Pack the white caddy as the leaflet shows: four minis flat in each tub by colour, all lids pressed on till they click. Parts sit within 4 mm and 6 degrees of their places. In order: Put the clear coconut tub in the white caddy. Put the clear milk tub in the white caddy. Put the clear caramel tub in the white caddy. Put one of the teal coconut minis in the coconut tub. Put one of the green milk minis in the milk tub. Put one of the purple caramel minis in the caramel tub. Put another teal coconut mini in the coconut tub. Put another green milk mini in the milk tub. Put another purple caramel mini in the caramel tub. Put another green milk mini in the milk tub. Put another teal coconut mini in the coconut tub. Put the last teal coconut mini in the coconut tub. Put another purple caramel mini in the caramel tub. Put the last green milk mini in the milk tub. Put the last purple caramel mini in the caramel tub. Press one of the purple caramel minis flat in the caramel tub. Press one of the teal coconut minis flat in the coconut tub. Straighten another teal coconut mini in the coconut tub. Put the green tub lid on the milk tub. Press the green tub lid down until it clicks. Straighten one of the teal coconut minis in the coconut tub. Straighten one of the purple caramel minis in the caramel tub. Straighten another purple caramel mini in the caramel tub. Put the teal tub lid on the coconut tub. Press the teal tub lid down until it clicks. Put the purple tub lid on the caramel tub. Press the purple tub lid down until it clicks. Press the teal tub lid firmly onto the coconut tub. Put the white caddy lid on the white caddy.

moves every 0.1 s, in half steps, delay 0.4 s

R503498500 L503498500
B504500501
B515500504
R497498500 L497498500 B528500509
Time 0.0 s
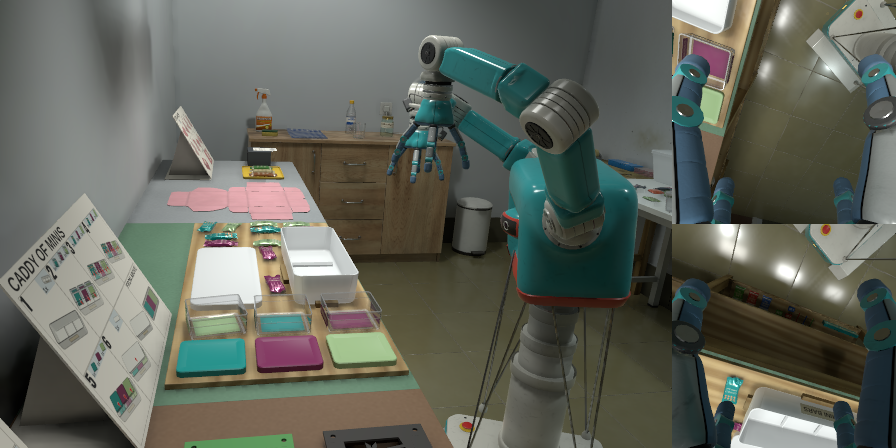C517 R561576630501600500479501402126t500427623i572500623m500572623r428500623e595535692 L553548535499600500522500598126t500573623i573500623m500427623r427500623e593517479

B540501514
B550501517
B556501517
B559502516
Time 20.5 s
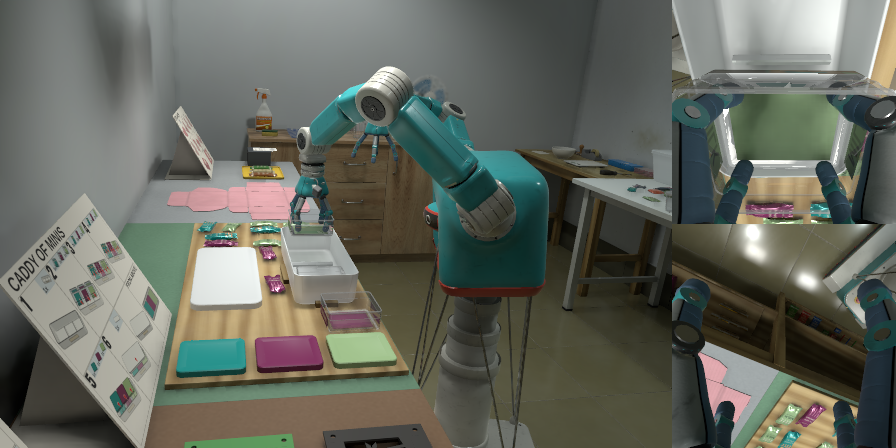C517 R538580718500600500489500401126t500427623i572500623m500572623r428500623e604547743 L490602592499600500443500418082t500549624i547500625m500453626r452500625e527517538

hold
hold
Li544500482
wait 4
L501510516499500499500m500456482
L501526530
L500546523
L501558507
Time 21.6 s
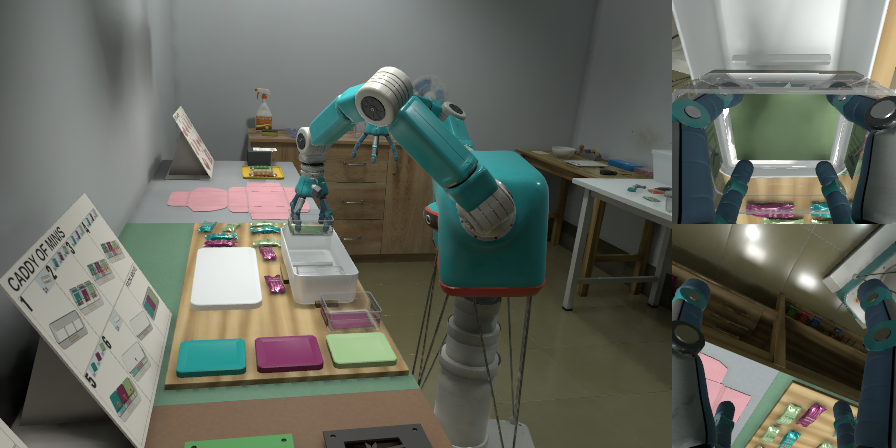C517 R538580718500600500489500401126t500427623i572500623m500572623r428500623e604547743 L490602592499600500443500418082t500549624i548500625m500453626r452500625e527517538

L503562497
L501554499
L503540500
L503526500m500454483
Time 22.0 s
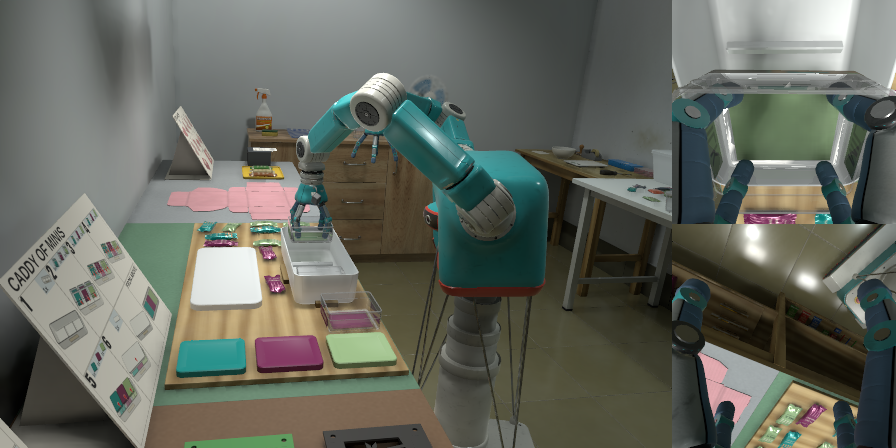C517 R538580718500600500489500401126t500427623i572500623m500572623r428500623e604547743 L490610596500600499443500418081t500549624i548500625m500454625r452500625e524520543

L503512500
Lr457500483
Lm500455482
hold
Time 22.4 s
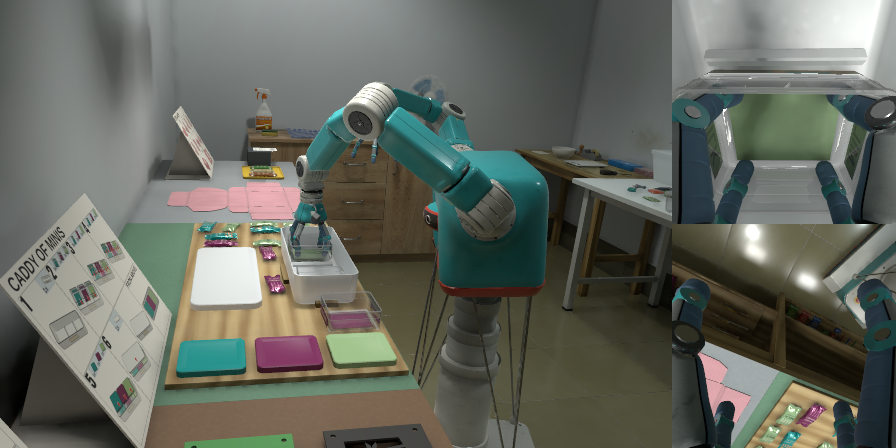C517 R538580718500600500489500401126t500427623i572500623m500572623r428500623e604547743 L490621596500600500443500418081t500549624i548500625m500454625r452500625e521525546

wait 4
L500496500t500524494i532500489m500467489r469500489
Lt500496499i504500497m500495497r497500497
L501494499t500490500i495500498m500504498r504500498
L501490499t500489500i491500499m500508499r509500499
L503466494t500494500i495500500m500505499r505500500
L504440487t500495500i495500500m500505500r505500500
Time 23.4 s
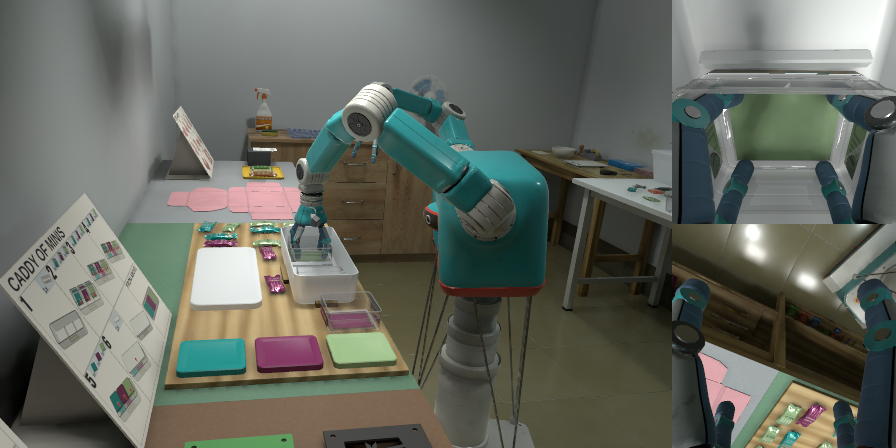C517 R538580718500600500489500401126t500427623i572500623m500572623r428500623e604547743 L490622596500600500443500418080t500548624i547500625m500455625r453500625e520526546

L511426466t500499500i499500500m500501500
L520428441t500490498i487500497m500513497r513500497
L530446408t500498500i498500500m500502500r504500500e531462404
L537464381e525486367
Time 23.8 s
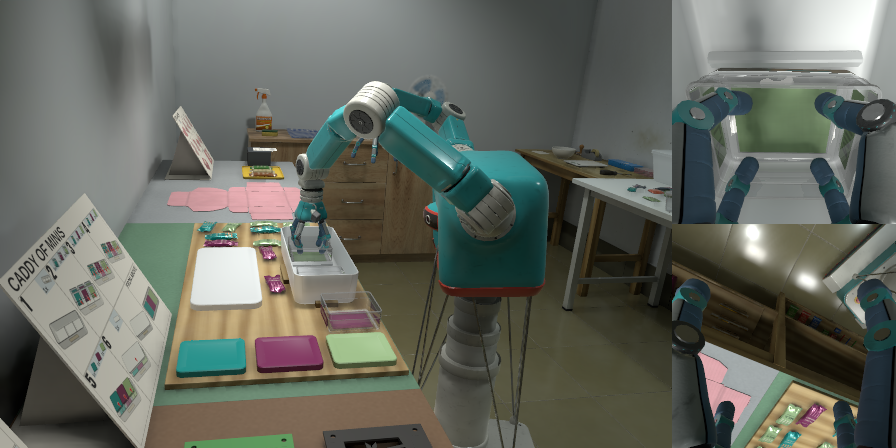C517 R538580718500600500489500401126t500427623i572500623m500572623r428500623e604547743 L490618595500600500443500418064t500539624i539500624m500461623r460500623e521525545

L540482370i504500501m500496501r497500501e527510349
L540494367t500502500e532532346
L540496370e542548347
L541498368499498499500e557560353
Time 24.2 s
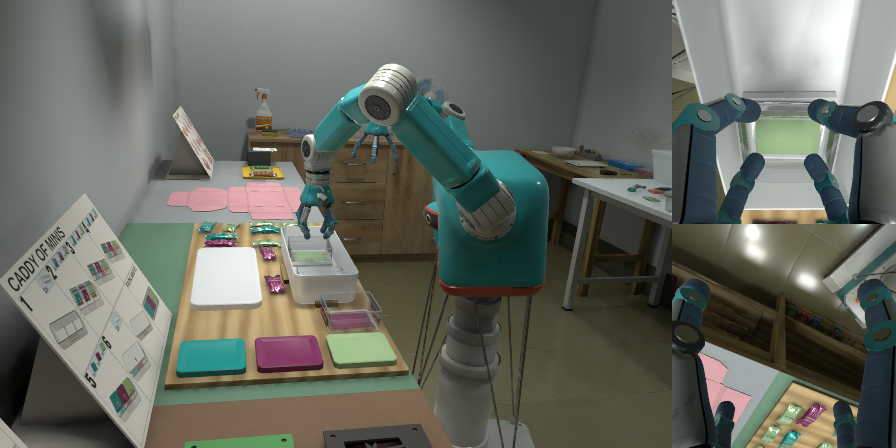C517 R538580718500600500489500401126t500427623i572500623m500572623r428500623e604547743 L495605579500600500443500418052t500533623i532500623m500468623r467500622e528515530

L541498366e575566366
L541500368e589574377
L540504370e598582394
L538514377e598580417
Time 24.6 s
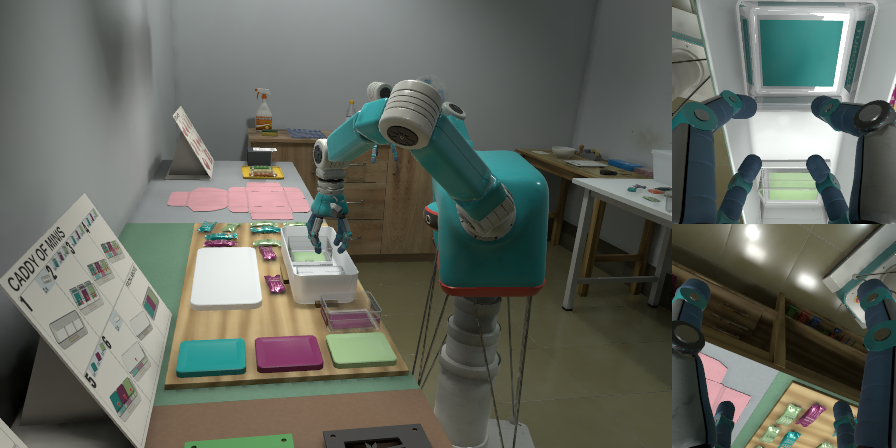C517 R538580718500600500489500401126t500427623i572500623m500572623r428500623e604547743 L503603550499600500443500418057t500536623i535500623m500465623r465500623e535521496

L528526409
L517534443
L507522473
L504506493
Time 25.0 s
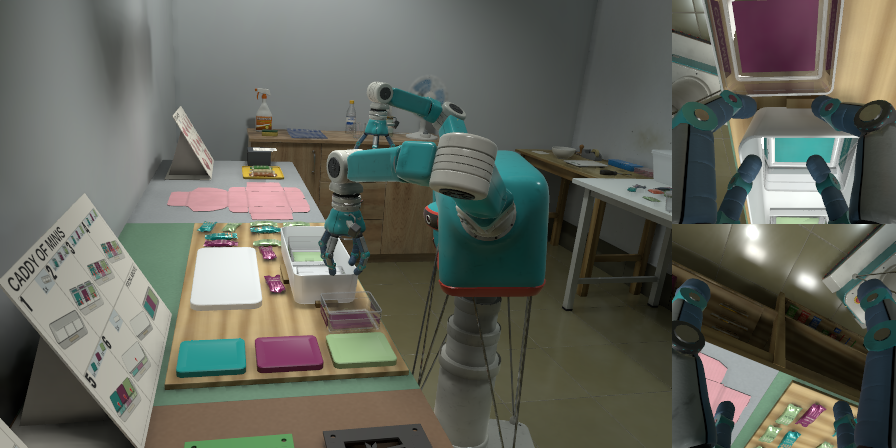C517 R538580718500600500489500401126t500427623i572500623m500572623r428500623e604547743 L511605521500600500444500417058t500536623i536500623m500465623r464500623e554538468

hold
L500496500500498500500
L500502500
L501526499500496500500
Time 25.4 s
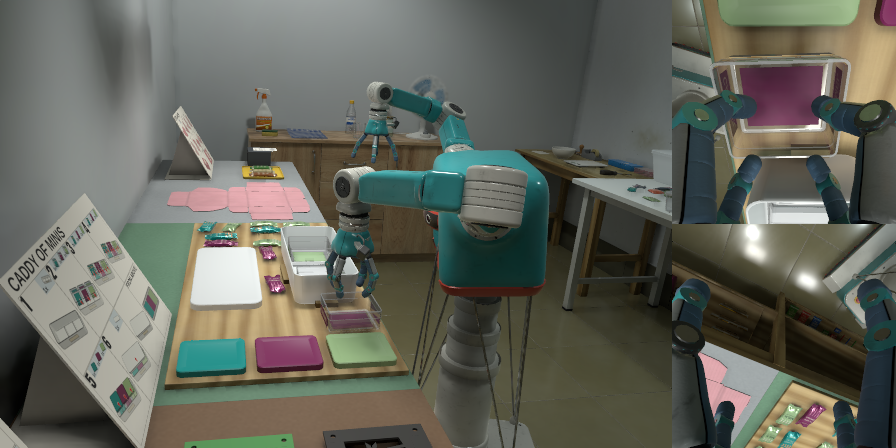C517 R538580718500600500489500401126t500427623i572500623m500572623r428500623e604547743 L514610510500600500443500418058t500536623i536500623m500465623r464500623e565547460

L504550496500494500500
L504558496
L504554499
L501532501
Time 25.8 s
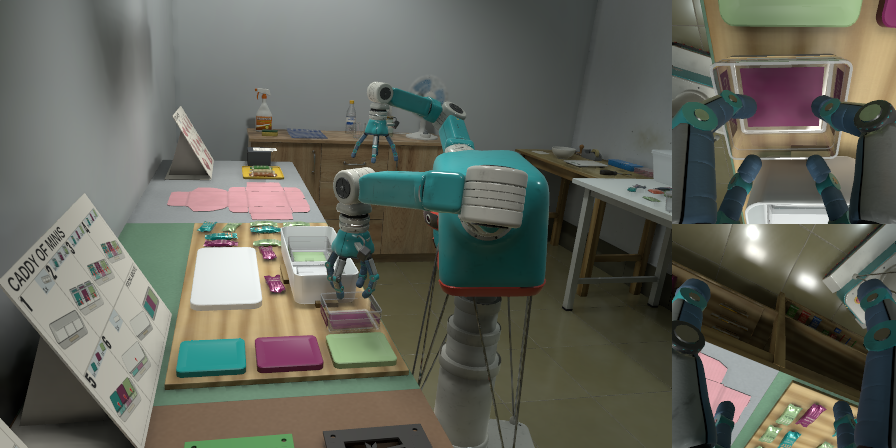C517 R538580718500600500489500401126t500427623i572500623m500572623r428500623e604547743 L514611510500600500444500417058t500536623i536500623m500465623r464500623e565547460

hold
hold
hold
hold
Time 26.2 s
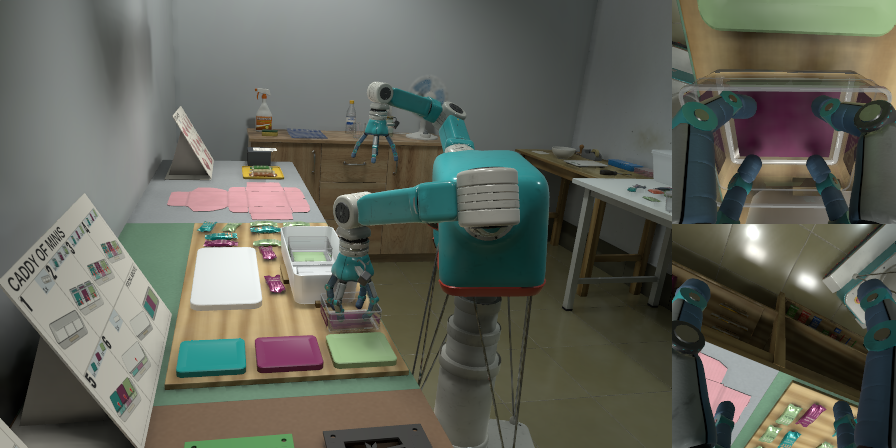C517 R538580718500600500489500401126t500427623i572500623m500572623r428500623e604547743 L515624510500600500446500416058t500536623i536500623m500465623r464500623e563548460

Lt500504500i504500500m500496500r496500500
L501496499t500512500i512500500m500487500r488500500
L501494499t500520500i520500500m500479500r480500500
Lt500517500i518500500r482500500
L500496500i515500499m500485499
L500496500t500512499i517500498m500483498r486500499
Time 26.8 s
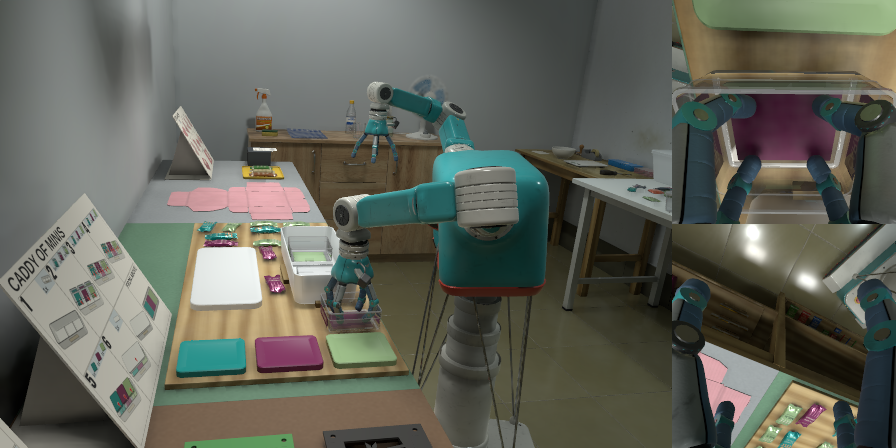C517 R538580718500600500489500401126t500427623i572500623m500572623r428500623e604547743 L515624510500600500446500416061t500538623i537500623m500463623r463500623e563548460

L501494501t500513498i519500497m500481497r485500498
L503494500t500515498i521500497m500479497r483500497
Lt500516497i523500495m500477495r481500496
L500490500t500518497i525500495m500474495r480500496
L500464500t500520496i527500494m500472494r478500495
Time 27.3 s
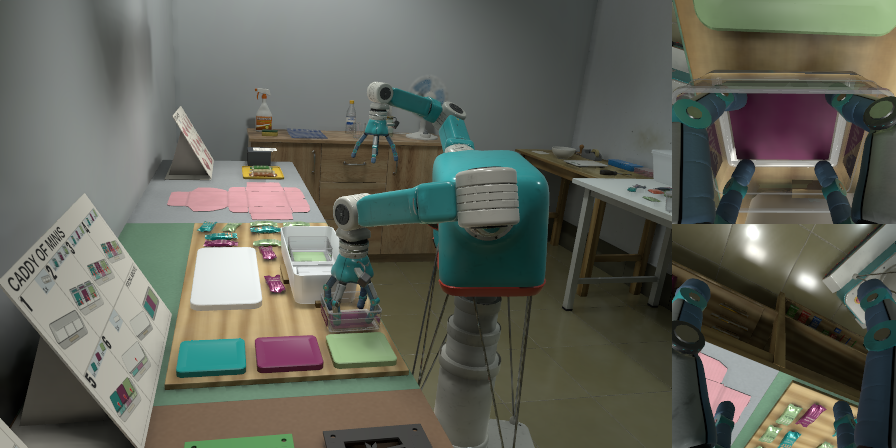C517 R538580718500600500489500401126t500427623i572500623m500572623r428500623e604547743 L514623510500600500446500416079t500548624i544500625m500456625r453500625e563548460

L500436500t500521496i530500493m500470493r476500494
L500418500t500523495i531500492m500469492r474500494
L499414507t500525494i533500490m500467490r472500492
L487428538t500527493i535500489m500465489r471500491
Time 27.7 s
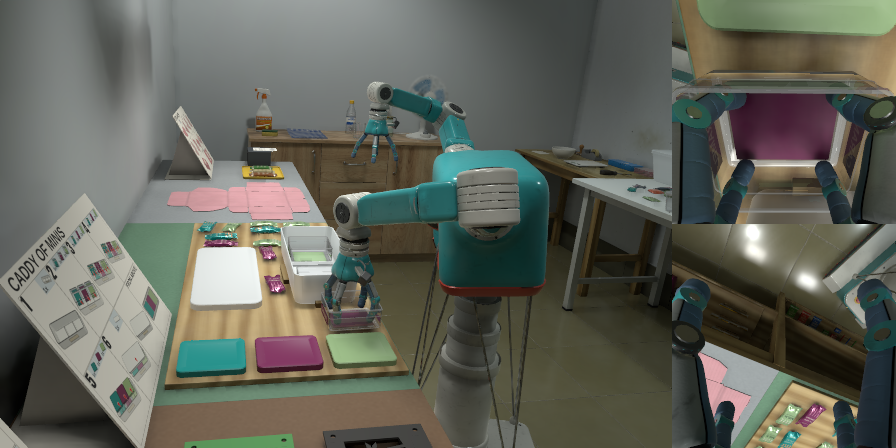C517 R538580718500600500489500401126t500427623i572500623m500572623r428500623e604547743 L514622510500600500446500416079t500548624i545500625m500455625r453500625e563548460

L473450572t500529493i536500488m500463488r469500491
L462474603500502500500t500530492i538500487m500461487r467500490
L456490620t500531491i540500486m500459486r465500489
L455498627500502500500t500532491i542500485m500457485r464500488
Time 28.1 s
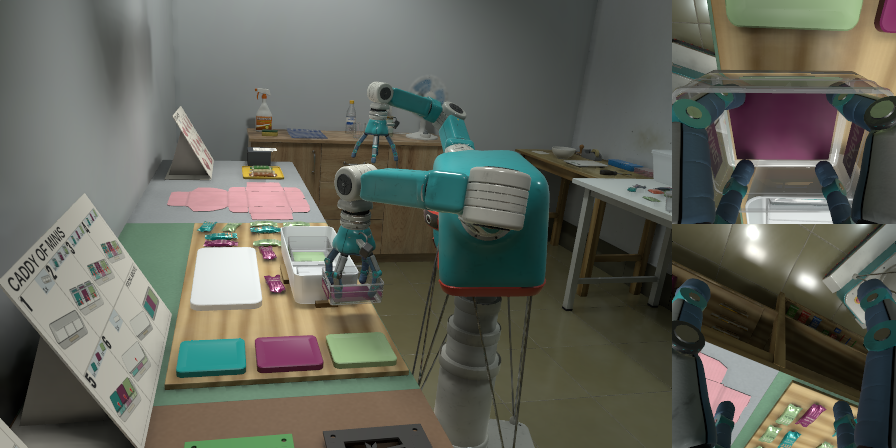C517 R538580718500600500489500401126t500427623i572500623m500572623r428500623e604547743 L514606510500600500446500416081t500549624i546500625m500454625r453500625e566548460

L453500632500504500500t500533490i543500484m500456484r462500487
L455500630t500534490m500455484r461500486
L458502622501502501500i543500484r459500485e426480607
L466508599i544500484m500455483r458500484e446490591
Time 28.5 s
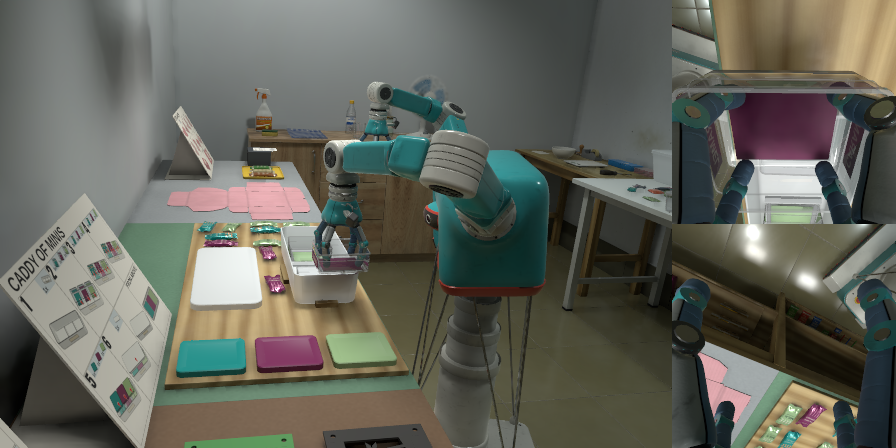C517 R538580718500600500489500401126t500427623i572500623m500572623r428500623e604547743 L507600531500600499446500416081t500549624i546500625m500455625r453500625e548536472

L476512566501502501500e465502561
L487508533r458500484
Li544500483m500455483
Lr457500484
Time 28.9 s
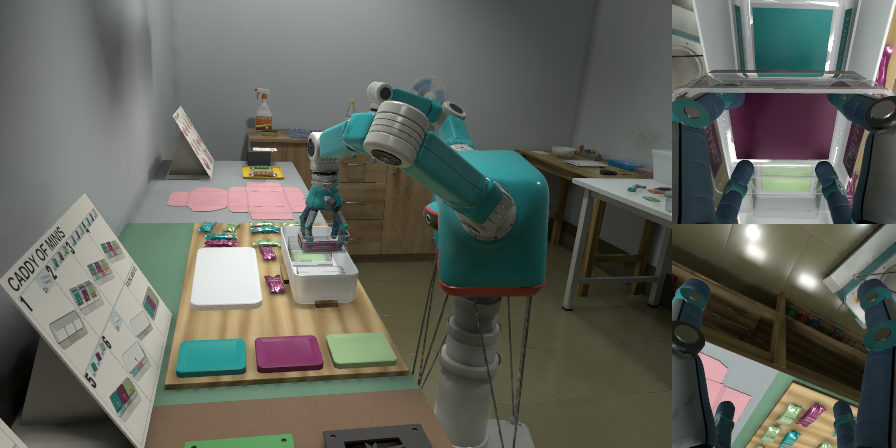C517 R538580718500600500489500401126t500427623i572500623m500572623r428500623e604547743 L498600560500600499444499417082t500549624i546500625m500454625r453500625e527529497

hold
Lm500455482r457500483
hold
hold
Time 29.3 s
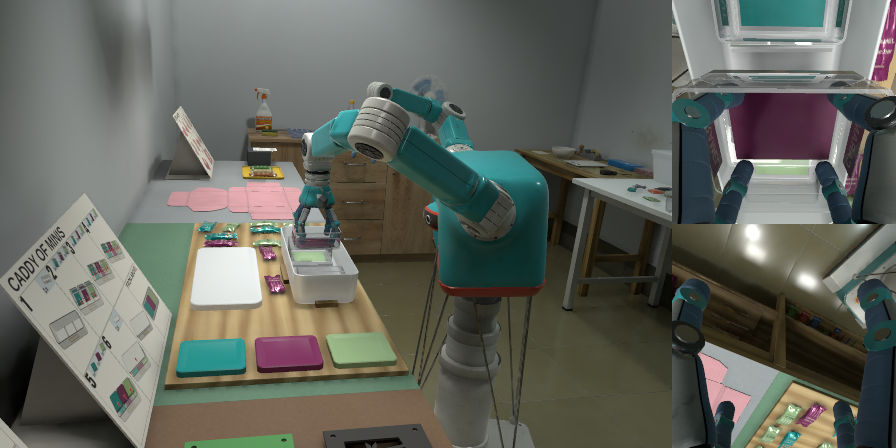C517 R538580718500600500489500401126t500427623i572500623m500572623r428500623e604547743 L494602569500600499443500418082t500549624i547500625m500454625r452500625e523529505

Lm500454482
Lr457500483
hold
Li545500483
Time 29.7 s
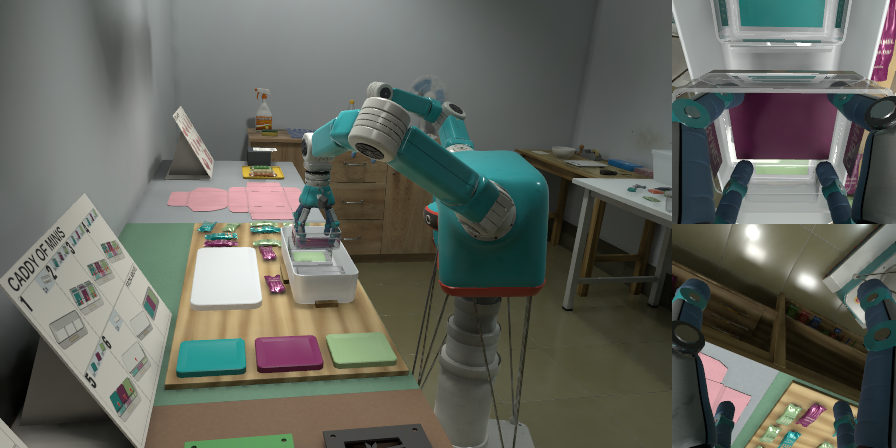C517 R538580718500600500489500401126t500427623i572500623m500572623r428500623e604547743 L494602569500600500443500418082t500549624i547500625m500453625r452500625e523529505

hold
hold
Li544500482
hold
hold
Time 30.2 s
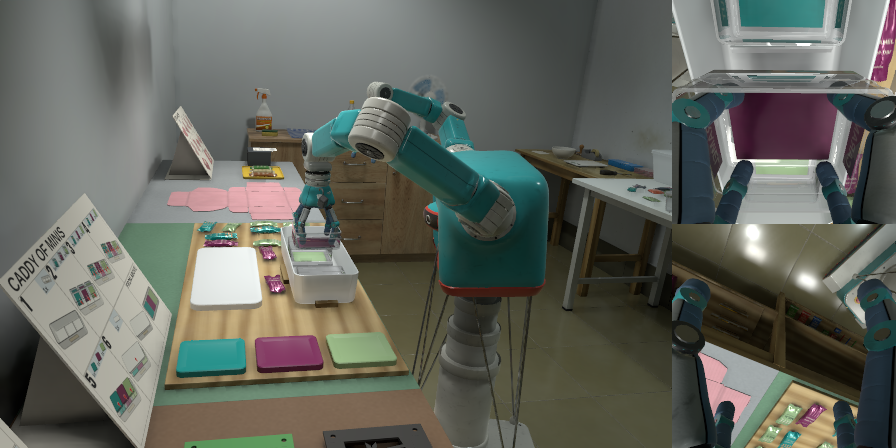C517 R538580718500600500489500401126t500427623i572500623m500572623r428500623e604547743 L494602569500600500443500418082t500549624i547500625m500453625r452500625e523529505

L501502501
L504526501
L506552500
L504568499m500453481
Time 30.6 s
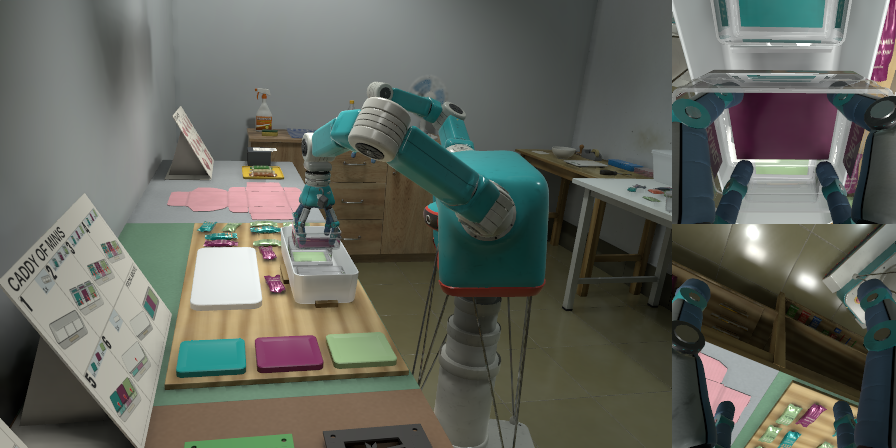C517 R538580718500600500489500401126t500427623i572500623m500572623r428500623e604547743 L494602569500600500443500418082t500549624i548500626m500453625r452500625e523529505

L503570500r456500482
L503556500
L503536500
L503516500
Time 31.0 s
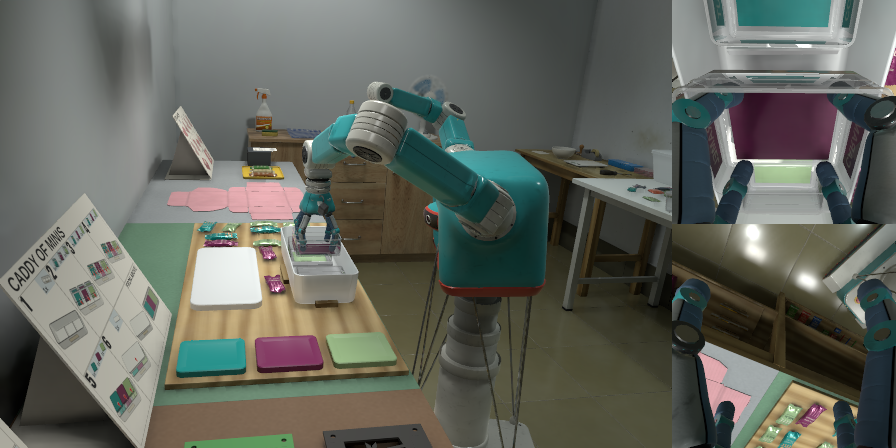C517 R538580718500600500489500401126t500427623i572500623m500572623r428500623e604547743 L495609569500600500443500418082t500549624i547500626m500453625r452500625e521532506

Li543500482
hold
hold
Li544500483
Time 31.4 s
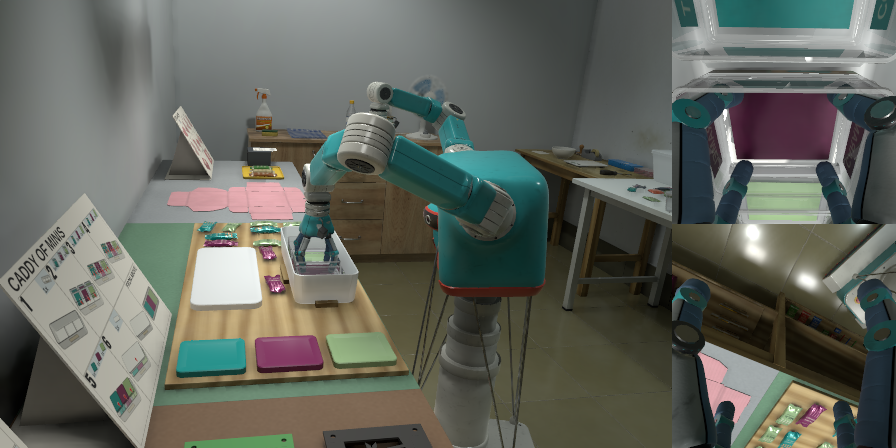C517 R538580718500600500489500401126t500427623i572500623m500572623r428500623e604547743 L495621569500600500443500418082t500549624i547500626m500453625r452500625e517537507

Li545500483
hold
hold
hold
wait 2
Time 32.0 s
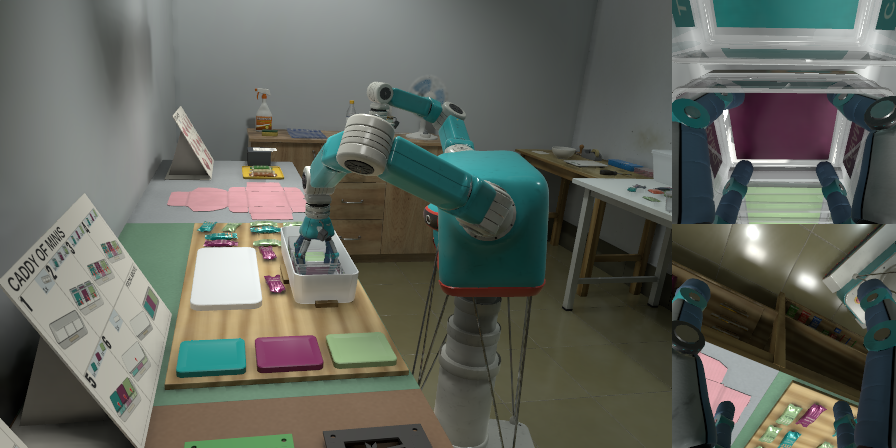C517 R538580718500600500489500401126t500427623i572500623m500572623r428500623e604547743 L495622569500600500443500418082t500549624i547500625m500453625r452500625e517537507

hold
Li545500482
hold
hold
Lm500452481
Lr455500482
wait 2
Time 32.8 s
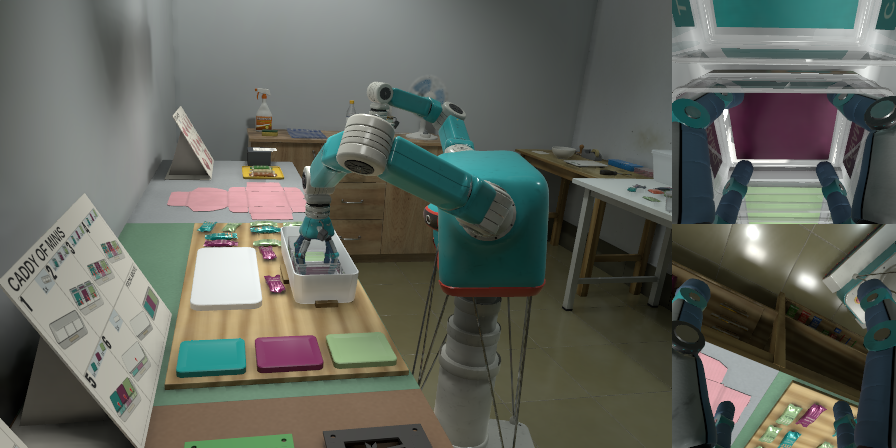C517 R538580718500600500489500401126t500427623i572500623m500572623r428500623e604547743 L495622569500600500443500418082t500549624i547500625m500453625r452500625e517537507

Lm500454480
Lm500455481r457500482
hold
Lm500455481
hold
Lm500456481r458500482
Lm500456482
Lm500456482
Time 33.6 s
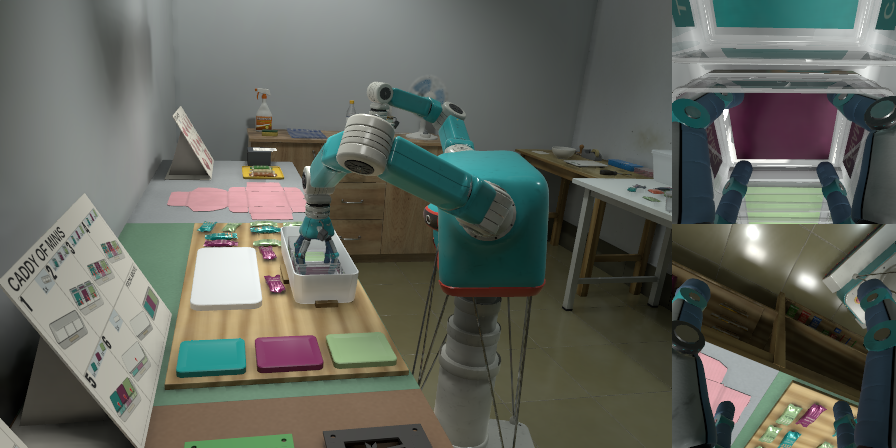C517 R538580718500600500489500401126t500427623i572500623m500572623r428500623e604547743 L495622569500600500443500418084t500549624i547500625m500452626r451500626e517537507

Lt500511498i521500494m500477493r478500493
Lt500493499i499500498m500499497r500500497
L500496500t500490499i494500498m500504498r505500498
L500494500t500490500i495500499m500509499r510500499
L501490501t500495500i495500500m500505500r510500500
L501466504t500495500i495500500m500505500r505500500
L500438511501502501500t500498499i498500499m500502499
L497426531501510499500t500489498i487500497m500514497r513500497
